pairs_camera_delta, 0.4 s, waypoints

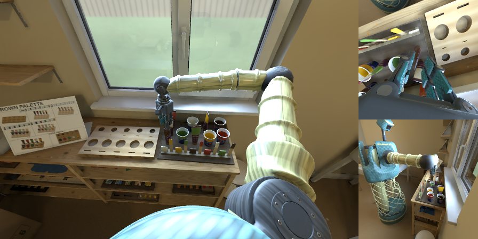R -76 14 791, 0 74 67, -79 -41 46, 28. Base. Head -37 42. Camera 742, 0 -74 -67

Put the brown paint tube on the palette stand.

position x=+1 y=+16 z=+13 rotation rx=+0.0 ry=-1.0 rz=-0.8 grip=-12 | base forward=+0 left=+0 turn_left=+0.0
